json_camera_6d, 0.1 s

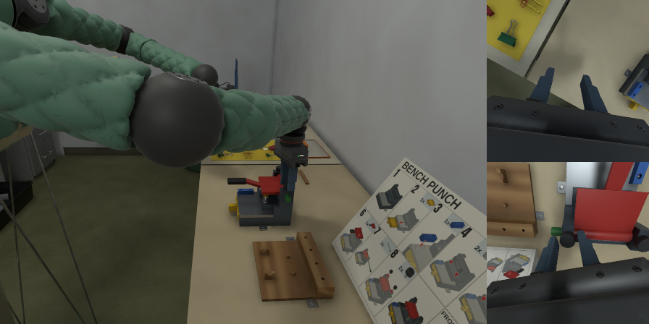R 127 62 925, -3 92 38, -36 -37 86, 32. L -71 -118 1201, 28 81 52, 41 39 -83, 44. Base. Camera 1349, 3 -91 -41
{"right": {"position": [0.127, 0.062, 0.925], "rotation": [-0.934, 0.111, -0.340, -0.356, -0.368, 0.859], "gripper": 0.032}, "left": {"position": [-0.071, -0.118, 1.201], "rotation": [0.868, -0.443, 0.224, 0.411, 0.386, -0.826], "gripper": 0.044}, "base": [0.000, 0.000, 0.000]}

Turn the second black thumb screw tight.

{"right": {"position": [0.127, 0.062, 0.925], "rotation": [-0.919, 0.125, -0.373, -0.392, -0.365, 0.845], "gripper": 0.032}, "left": {"position": [-0.071, -0.118, 1.201], "rotation": [0.868, -0.443, 0.224, 0.411, 0.386, -0.826], "gripper": 0.044}, "base": [0.000, 0.000, 0.000]}
